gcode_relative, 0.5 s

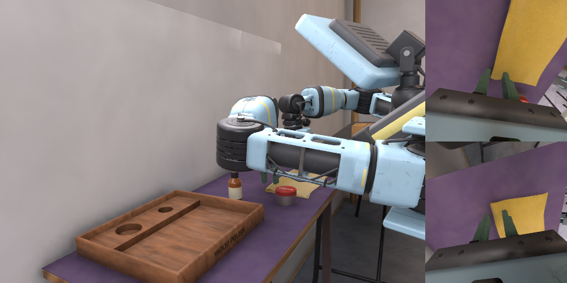R 534 -181 33, -5 -1 -100, -99 -9 5, 27. L 516 33 33, -6 0 -100, -99 -9 6, 27. Base. Camera 51 849 327, 63 -76 -18, -77 -63 -6

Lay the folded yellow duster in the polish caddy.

T1 G91 G1 X2.0 Y-2.1 Z-23.1
T2 G91 G1 X3.0 Y0.9 Z-22.9
